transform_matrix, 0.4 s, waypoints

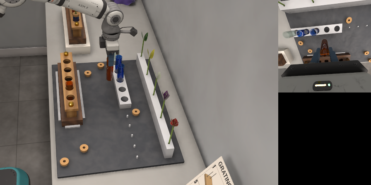R 678 124 197, 1 0 -100, -1 -100 0, 29. Base. Camera 481 -999 1154, 21 68 -70, 98 -20 9
matrix: 1.000 -0.005 0.005 0.678 -0.005 -1.000 0.000 0.124 0.005 0.000 -1.000 0.197; gripper: 0.029
base: 0.000 0.000 0.000

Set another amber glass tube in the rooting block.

matrix: 1.000 -0.005 0.001 0.522 -0.005 -1.000 0.001 0.176 0.001 -0.001 -1.000 0.234; gripper: 0.024
